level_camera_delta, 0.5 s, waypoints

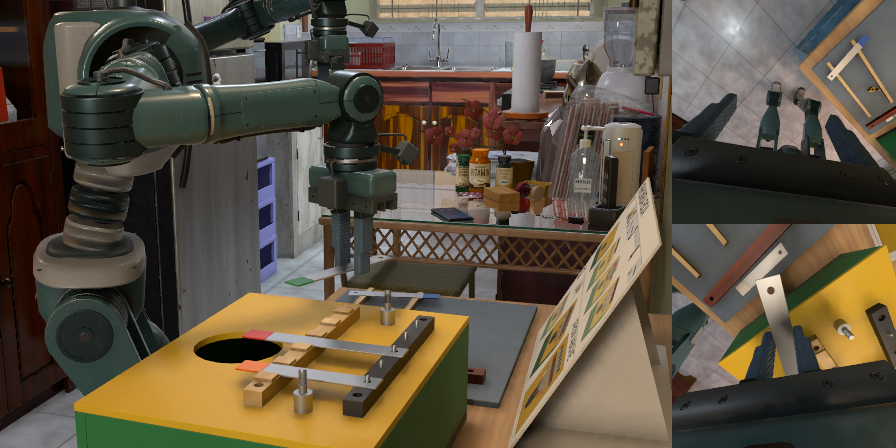R 18 300 1099, 0 100 1, 71 1 -70, 23. L -12 149 1694, 0 100 0, 22 0 -98, 110. Base. Camera 498, 0 22 98, 100 1 0

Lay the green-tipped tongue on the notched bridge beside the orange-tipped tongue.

R487486375499591500492 L500500500 B500500500
